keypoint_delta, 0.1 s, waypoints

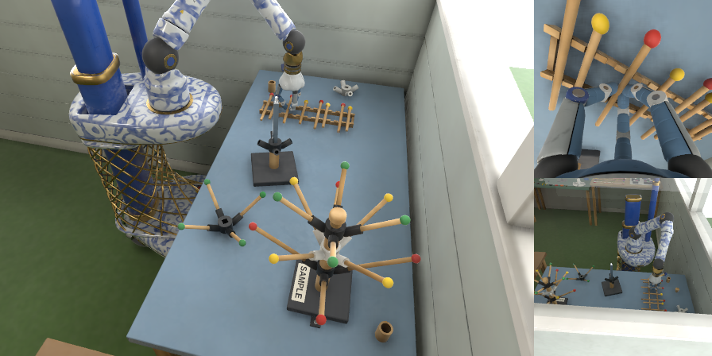R 96 792 1160, 1 100 1, 97 -1 -24, 4, tips 0 -17 146, 6 4 146, -5 4 145. Base. Camera 819, 1 71 70, 100 -1 0

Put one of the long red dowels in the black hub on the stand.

R496463490495499502504499500t500516492i480489485m519488486 B500500500
